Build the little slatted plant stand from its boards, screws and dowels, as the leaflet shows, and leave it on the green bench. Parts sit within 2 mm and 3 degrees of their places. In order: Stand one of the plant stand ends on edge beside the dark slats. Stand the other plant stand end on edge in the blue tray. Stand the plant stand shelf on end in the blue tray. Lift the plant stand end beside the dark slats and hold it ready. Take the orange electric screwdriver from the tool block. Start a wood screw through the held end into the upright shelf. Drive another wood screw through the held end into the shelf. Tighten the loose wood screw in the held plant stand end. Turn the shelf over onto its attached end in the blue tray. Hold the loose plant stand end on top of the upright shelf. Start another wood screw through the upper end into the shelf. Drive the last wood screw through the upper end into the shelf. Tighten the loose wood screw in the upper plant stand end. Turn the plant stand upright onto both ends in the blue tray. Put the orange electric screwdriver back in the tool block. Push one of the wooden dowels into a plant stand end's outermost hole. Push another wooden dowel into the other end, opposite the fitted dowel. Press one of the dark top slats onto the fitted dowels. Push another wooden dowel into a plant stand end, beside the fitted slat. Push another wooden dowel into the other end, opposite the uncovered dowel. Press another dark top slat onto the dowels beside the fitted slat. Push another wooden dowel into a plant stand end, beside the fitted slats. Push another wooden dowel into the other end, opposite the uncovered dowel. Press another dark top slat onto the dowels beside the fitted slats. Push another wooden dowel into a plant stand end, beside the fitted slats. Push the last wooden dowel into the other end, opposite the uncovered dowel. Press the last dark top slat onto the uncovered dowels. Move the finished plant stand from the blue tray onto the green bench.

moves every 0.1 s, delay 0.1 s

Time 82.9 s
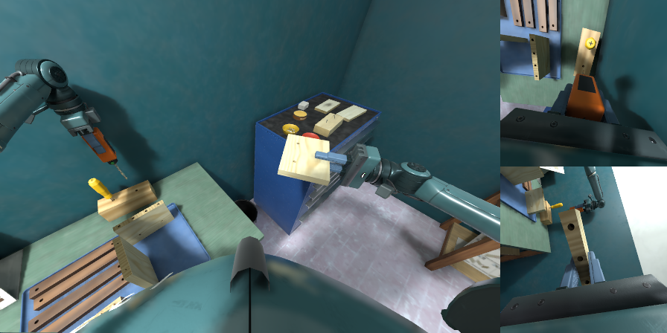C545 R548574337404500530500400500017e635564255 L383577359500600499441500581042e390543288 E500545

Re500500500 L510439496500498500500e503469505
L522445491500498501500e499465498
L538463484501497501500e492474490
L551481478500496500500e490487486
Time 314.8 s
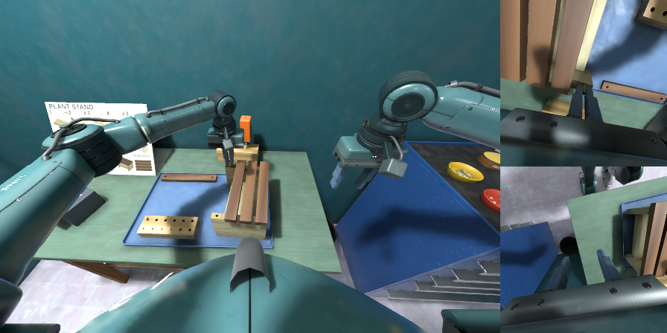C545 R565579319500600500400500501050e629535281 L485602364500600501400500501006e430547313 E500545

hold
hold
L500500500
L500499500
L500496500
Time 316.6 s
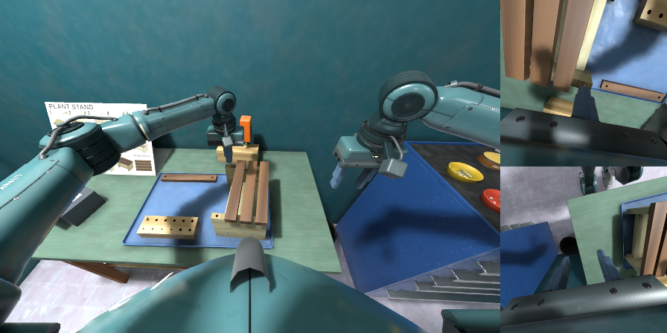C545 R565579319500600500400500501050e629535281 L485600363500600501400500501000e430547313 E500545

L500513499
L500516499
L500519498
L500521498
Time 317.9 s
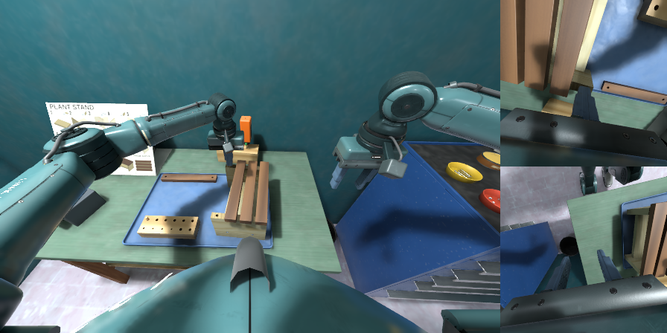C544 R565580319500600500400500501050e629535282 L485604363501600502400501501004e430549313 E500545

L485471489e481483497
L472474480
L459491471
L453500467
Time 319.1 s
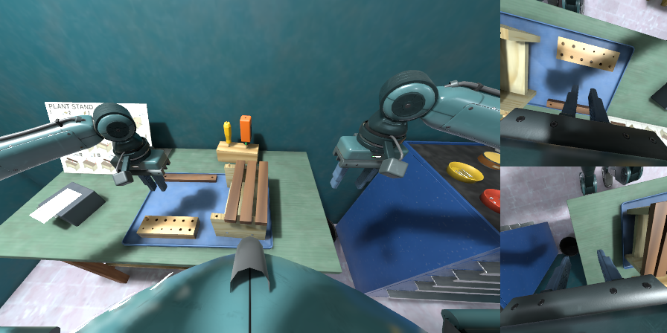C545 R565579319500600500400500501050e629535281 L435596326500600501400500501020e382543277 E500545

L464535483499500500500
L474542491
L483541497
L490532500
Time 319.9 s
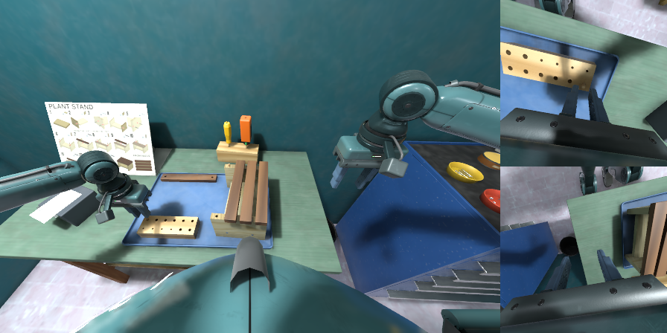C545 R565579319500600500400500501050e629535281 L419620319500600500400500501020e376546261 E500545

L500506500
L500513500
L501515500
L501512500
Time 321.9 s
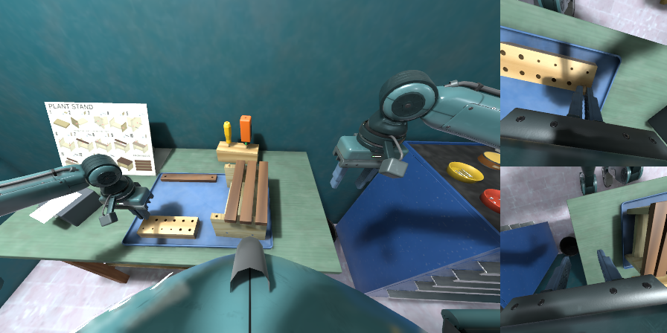C545 R565579319500600500400500501050e629535281 L419619319500600500400500501006e375546261 E500545

L503448500e498485498
L509447499e500487503
L525455497e504492514
L542468495e509496527
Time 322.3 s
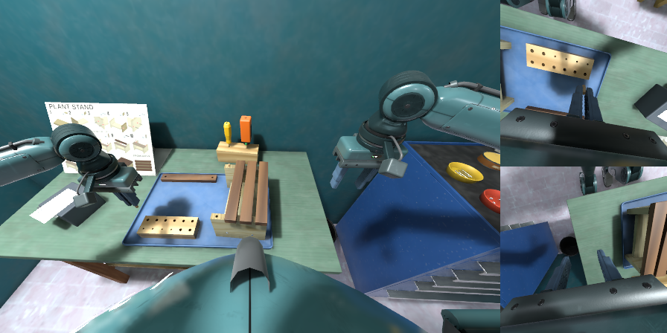C545 R565580319500600500400500501050e629535281 L422597319500600501400500501006e375541262 E500545

L553484494e515501537
L557495493
L559499493
L559500493
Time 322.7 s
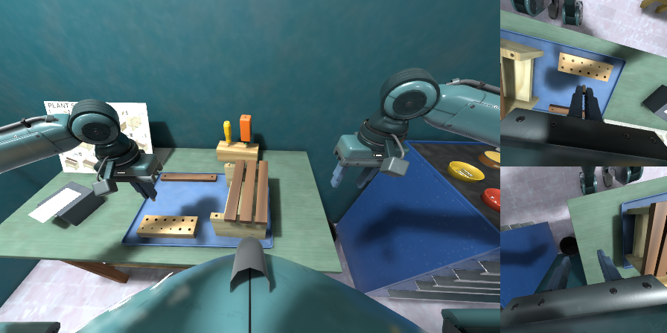C545 R565579319500600500400500501050e629535281 L442590317500600500400500501006e381541275 E500545

L559501493
L558501492
L553505493
L544510495
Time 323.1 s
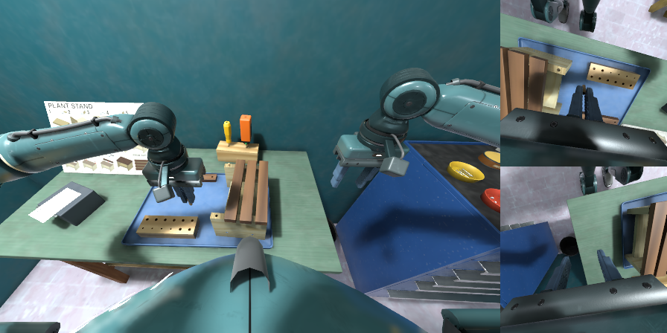C545 R565579319500600500400500501050e629535281 L468590314499600500400499501006e397543295 E500545

L526515497
L509517499
L500511500
L499504500
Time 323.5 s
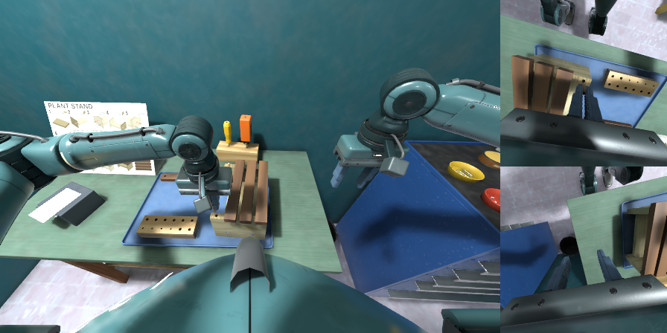C545 R565579319500600500400500501050e629535281 L481597313500600500400500501006e407548303 E500545

hold
hold
L500504499
L501509498
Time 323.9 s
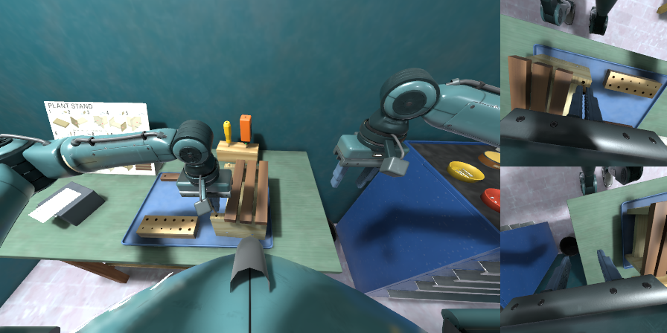C545 R565579319500600500400500501050e629535281 L480597313500600501400500501006e407548302 E500545

L501510499
L500508500
L500508500
L500508500
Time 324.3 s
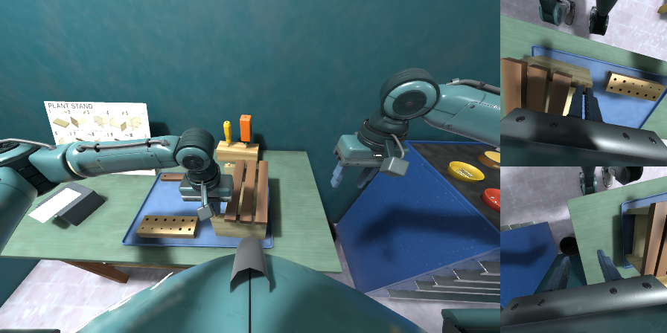C545 R565579319500600500400500501050e629535281 L481601313500600500400500501006e407550302 E500545

L500506500
hold
hold
L500500500
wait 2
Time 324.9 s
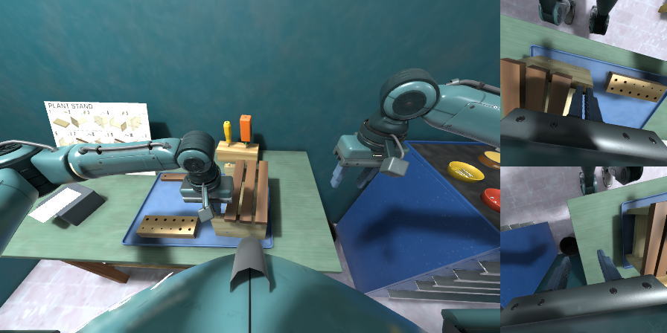C545 R565579319500600500400500501050e629535281 L481602313500600501400500501006e407551302 E500545

hold
L500500501500500500510
hold
L500500500
hold
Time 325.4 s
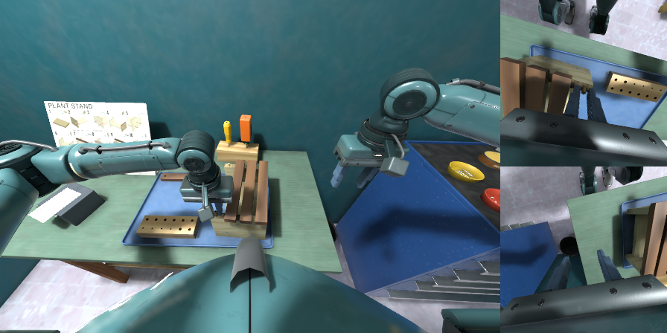C545 R565579319500600500400500501050e629535281 L481602313500600501400500501016e407551302 E500545

L500499500
L500495500
L500492500
L500491500
L500493500
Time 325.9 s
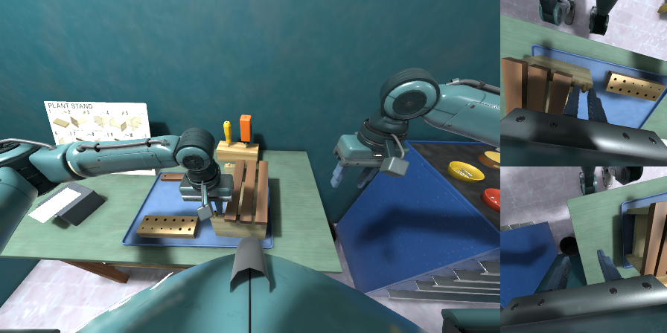C545 R565579319500600500400500501050e629535281 L481600313500600501400500501016e407549302 E500545

L500496500
hold
hold
L500501500500500500484
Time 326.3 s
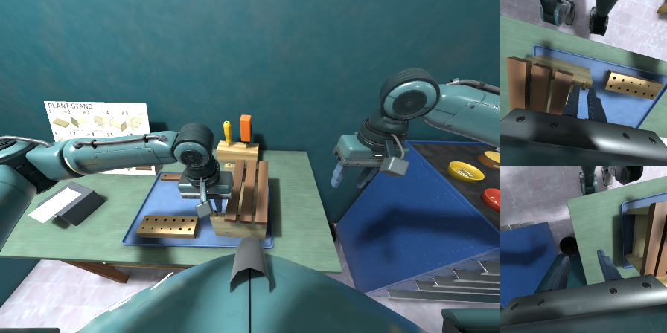C545 R565579319500600500400500501050e629535281 L481598313500600501400500501016e407549302 E500545

L500502499
hold
L500502500
L500505500
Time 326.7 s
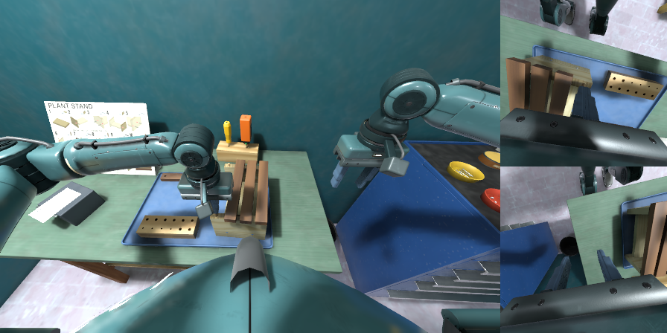C545 R565579319500600500400500501050e629535281 L481599312500600501400500501000e407549302 E500545

L500508499
L500510499
L500514498
L500517498
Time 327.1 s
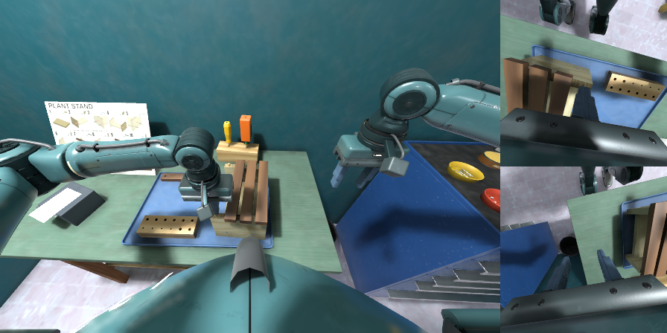C545 R565579319500600500400500501050e629535282 L481601313500600501400500501000e407551302 E500545

L500519498
L500521497
L500523497
hold
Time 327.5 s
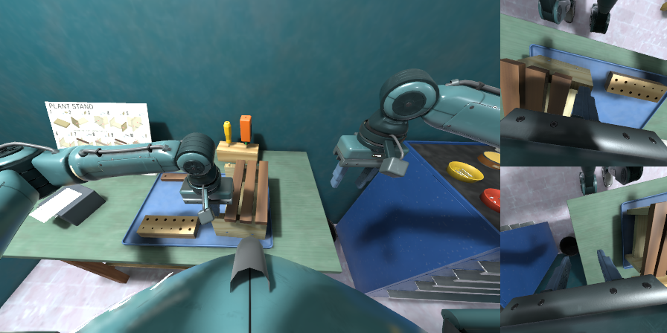C544 R565579319500600500400500501050e629535282 L481603313500600503400500501000e407552302 E500545

L500519497
L500519497497500500500
hold
L500517497497500500540
L500508497498500500540
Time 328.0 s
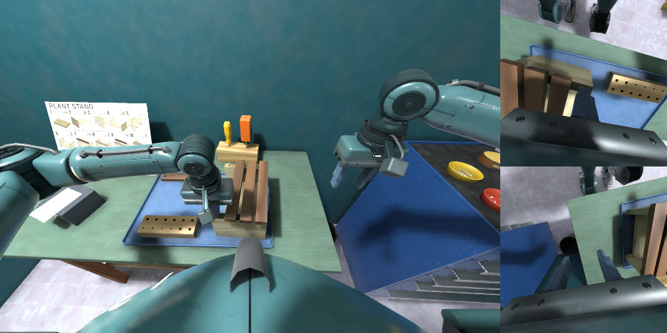C544 R565579319500600500400500501050e629535282 L481603313500600502400500501000e407552302 E500545

L498496498498501500540
L491480504498505500537
L484468514500511500500
L473478526500520500500
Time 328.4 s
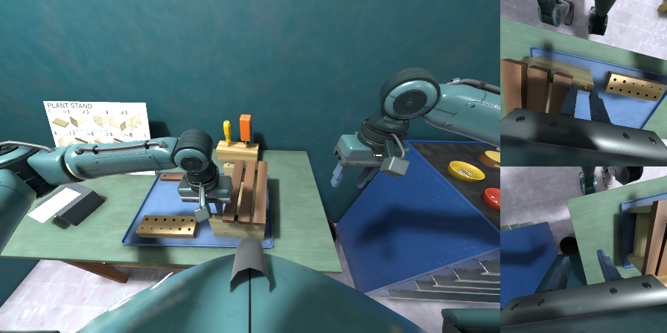C545 R565578319500600500400500501050e629534281 L478597314501600500400501507032e404548301 E500545

L463493536500528500500
L457500541500532500500
L457500541501533500500e482491485
L457500541501533501500
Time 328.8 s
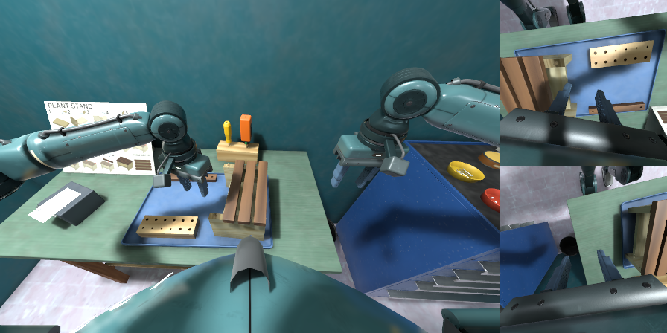C545 R565578319500600500400500501050e629534281 L464594327501600500409501541046e397545295 E500545

L457501541501533501500
L457505541501534500500
L458509541501534500500
L460517539501530501500
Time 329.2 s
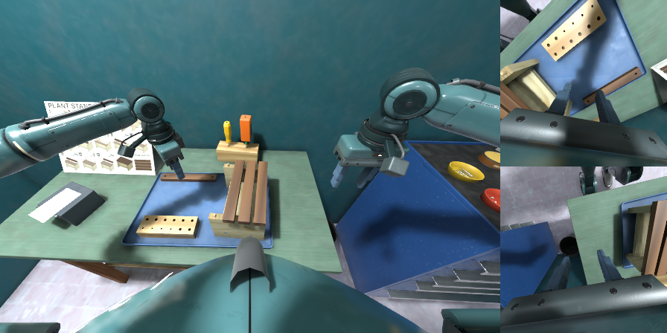C545 R565579319500600500400500501050e629535281 L442595346501600500445501584046e393544291 E500545

L462525536501526501500
L466534533500522501500
L469539531501519501500
L473540527501517500500
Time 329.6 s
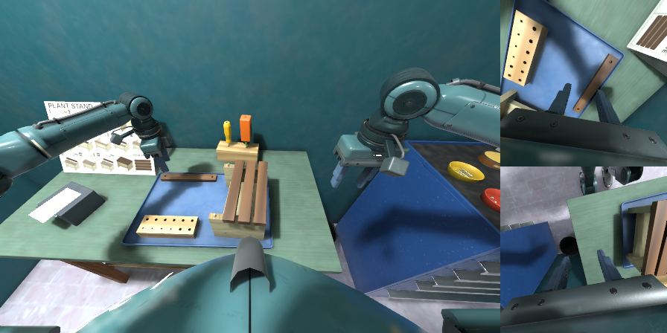C545 R565579319500600500400500501050e629535281 L428604360501600499476501597046e395546293 E500545

L477536523501515500500
L483528517501511501500
L490519512501507501500
L496509506
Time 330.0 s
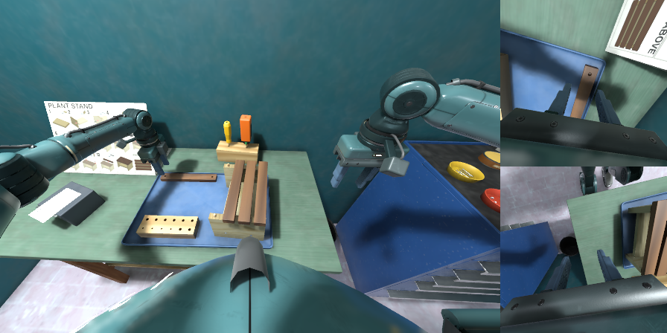C545 R565579319500600500400500501050e629535281 L416620370500600499499501600046e403553298 E500545

L499503502
hold
hold
L506510500500501500500e503501501
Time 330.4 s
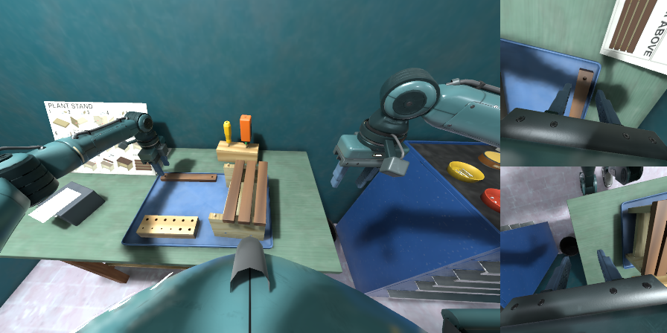C545 R565579319500600500400500501050e629535281 L415621371500600500500500600046e404553299 E500545

L511518499
L510519500
L506517500
L503515500
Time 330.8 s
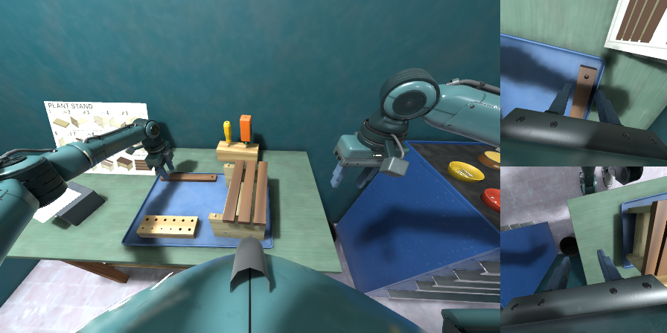C545 R565579319500600500400500501050e629535281 L419629371500600500501500600046e406556300 E500545

L501513499
L501508500
hold
hold
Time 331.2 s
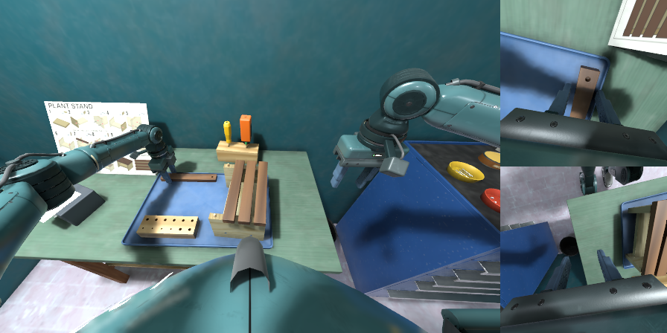C545 R565579319500600500400500501050e629535281 L419632371500600500501500600046e407558300 E500545

hold
L500501500500500500460
L500501500500500500460
L500501499499500500460
L500501499499500500467
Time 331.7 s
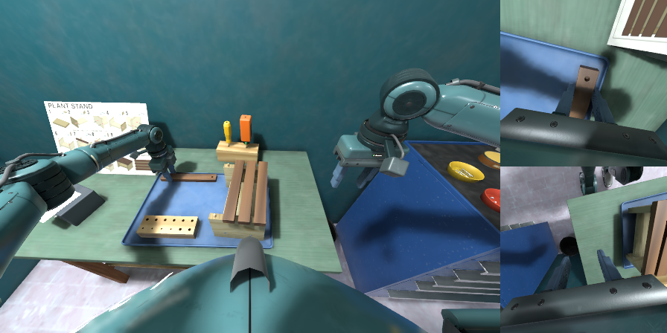C545 R565579319500600500400500501050e629535281 L419632371500600500501500600031e408558300 E500545

hold
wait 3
R498500501500500504500 L499490500
R496500501500500508500 L499477500
R494500501501500511500 L501464500
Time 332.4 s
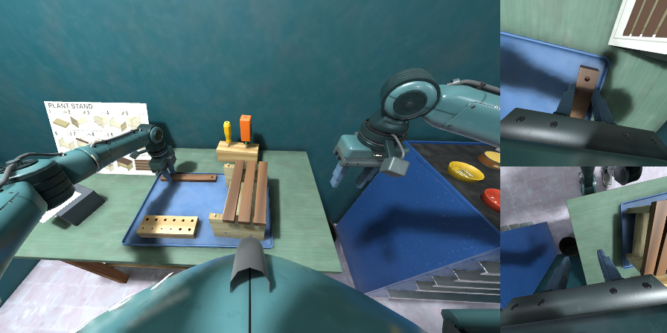C545 R564579319496600500400496501050e630535279 L419630371500600500501500600031e406556300 E500545

R492501502501500514500 L505458497499499498500
R491501503500500518500 L520459485492492492500e493482500
R489500503500500522500 L536462473484485485500
R488500502501500523500 L546465466480481481500
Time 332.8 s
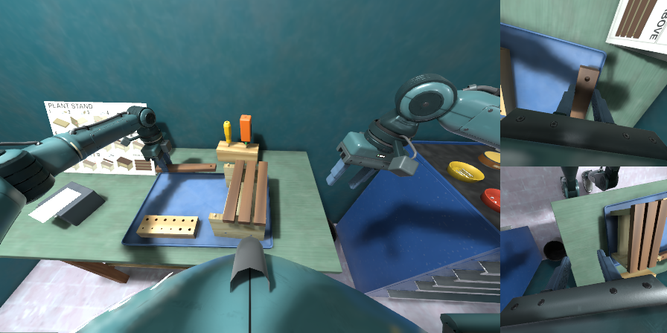C545 R561579320476597500403476501050e633537274 L423615368505600495496505600031e403550299 E500545

R488499503501500524500 L550467464478480480500
R488498503500500524500 L552468463478480479500
R489498503500500524500 L553468463478479479500
R489498503501500524500 L553471463478479479500e488510488
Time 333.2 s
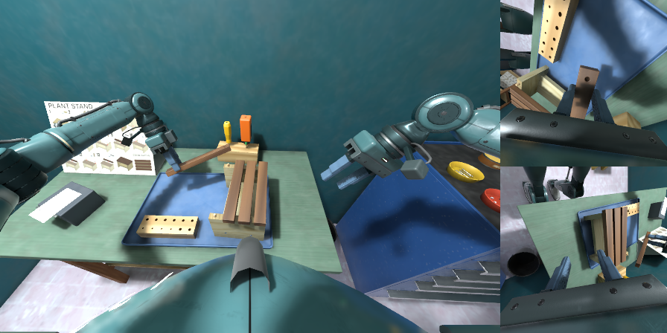C545 R555579321440580500420440501050e637541263 L447598352543586472472542586031e399552296 E500545

R489498503501500524500 L554474464478480479500e487511485
R490497503501500524500 L555477464479481479500e487515483
R491497503500500524500 L555479465479481480500e487518480
R491497503500500523500 L555481465479481480500e488519479
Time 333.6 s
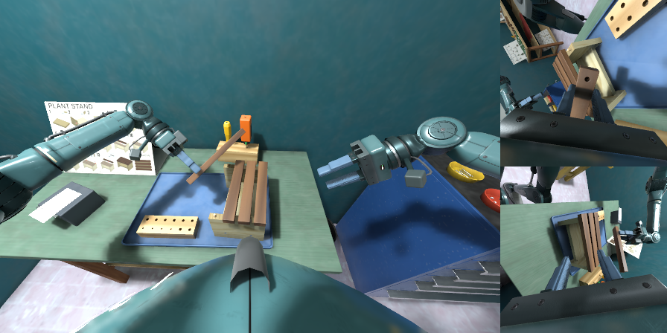C545 R551578322418557500443418500050e638543260 L468589338571562466467571563031e395556291 E500545

R491497503501500523500 L553483466480481481500
R493497503501501520500 L547485470482483483500
R494497503500501516500 L541487474485485485500
R494497502500500514500e496519502 L539488476486485485500
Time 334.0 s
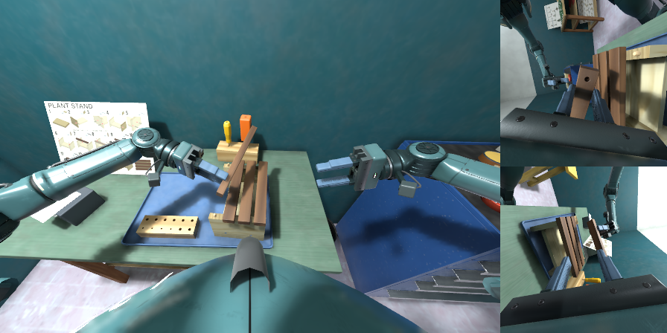C545 R547576323403523501477403500050e638548260 L493581323593529477478593528031e391565281 E500545

R495498501501499514500e495528498 L541488476485485485500
R497499501500500512500e493531496 L539488476485485485500
R498498501500500509500e494525496 L530490481488488488500
R498499500500500506500 L519493488492492492500e507518492
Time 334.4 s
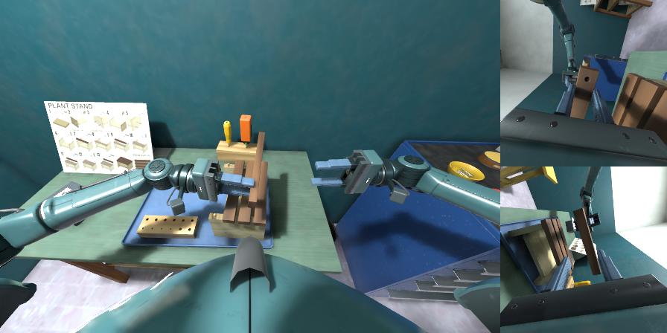C545 R545575324400504501496400500050e635560259 L510576312600505495495600505031e392574276 E500545

R499499500500500504500 Le505512495
L502499499
hold
hold
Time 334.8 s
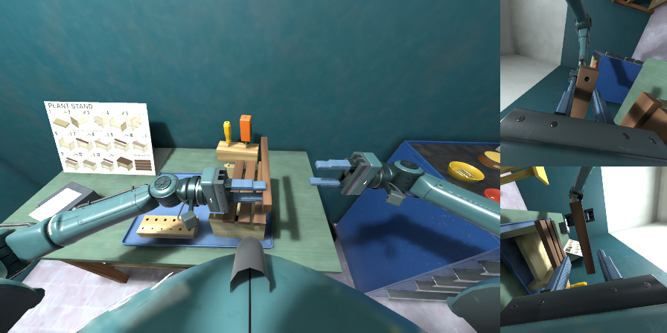C545 R545575324400499501501400500050e635561259 L514575311600500499500600500031e394577275 E500545

R489500498e497509500
R476500496e493517502
R464499493499500500500e488525504
R458498492e484530506
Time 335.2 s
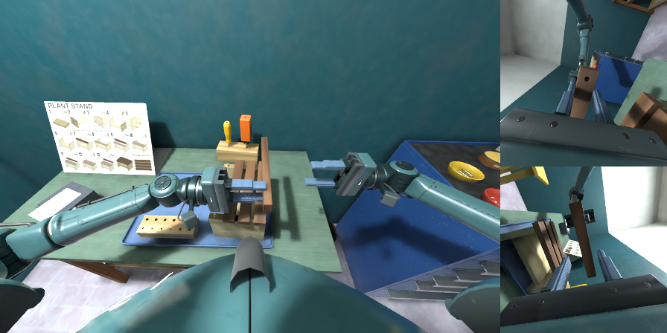C545 R540575323400500501500400500050e633565259 L514575310600500499500600500031e394577275 E500545

R459499494e482530508
R464499497e483522511
R472499498e487513511
R479499499
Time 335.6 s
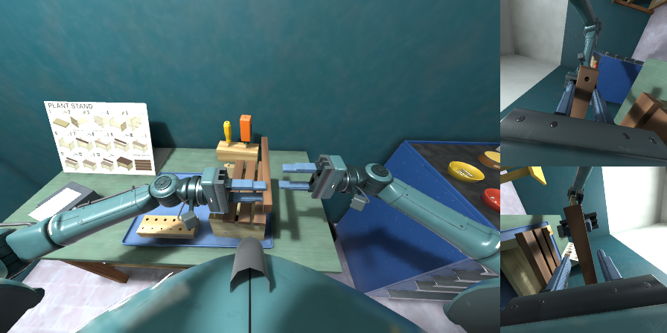C545 R522574321400500501500400501050e626577263 L514575310600500499500600500031e394577275 E500545

R489500500
hold
hold
hold
R500500500499500500460
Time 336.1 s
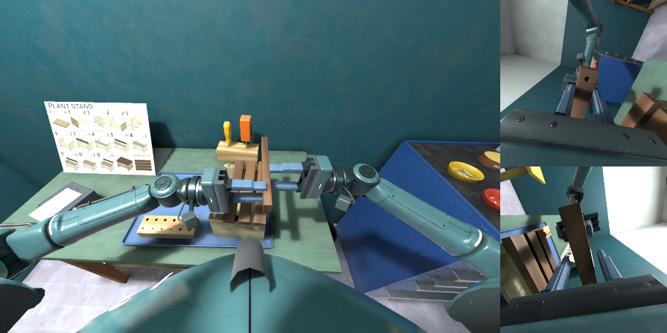C545 R517574320400500501500400501050e623579266 L514575310600500499500600500031e394577275 E500545

R500500500499500500460
R500500500500500500460
R500500500501500500464
hold
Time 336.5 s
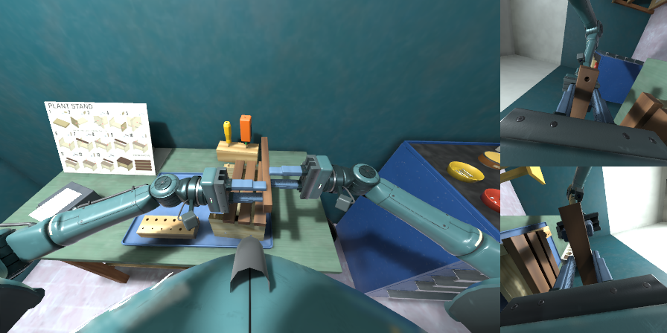C545 R517575320400500501500400501031e623579266 L514575310600500499500600500031e394577275 E500545

R500500500500500500500
hold
hold
L500500500500500500515
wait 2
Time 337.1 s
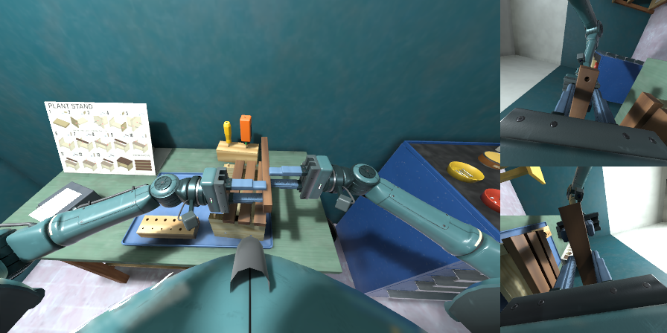C545 R517575320400500501500400501031e623579266 L514575310600500499500600500043e394577275 E500545

hold
hold
hold
R509500500500500499500 L488501500
R514502501500500496500 L475501502501501501500
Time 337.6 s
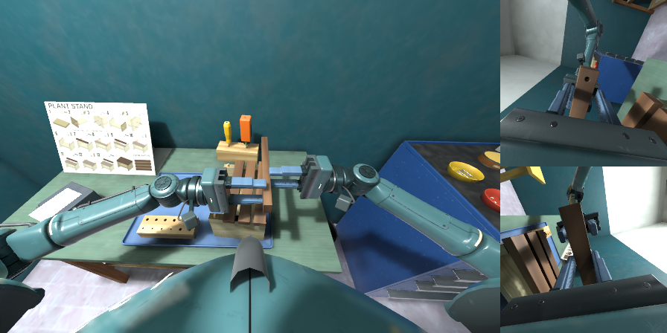C545 R517575320400500501500400501031e623579266 L513575310600500499500600500046e394577275 E500545

R499508502499500485500 L465502507507506505500
R481513504498500474500 L459503512513512510500
R472515507498501468500 L457504518519516515500
R470515507499501467500 L458506521523519518500e498475520
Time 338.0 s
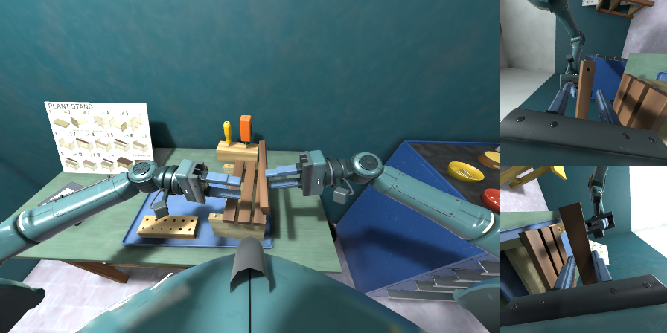C545 R513580322406534501466406504031e624567277 L495576315598515485488597519046e387569272 E500545

R469516507499500465500 L457506524525521520500e503475525
R469516508498501464500 L455506526525523521500e507478526
R470515509498502463500 L453507527526523521500e510479526
R471515508498502463500 L452507528526523521500e510479523
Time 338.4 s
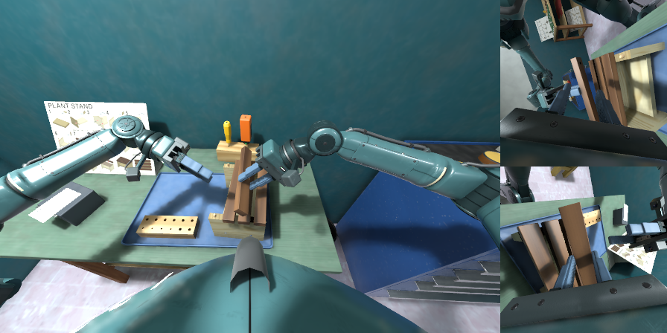C545 R501586325432573500427432505031e612557297 L477578324583547469474580554046e388561280 E500545

R471514507499501463500 L454508528526523521500e510479521
R471512507499501464500 L457510527527523521500
R475512505498501468500 L466515522527523521500
R481512503499500473500 L476520516527522521500
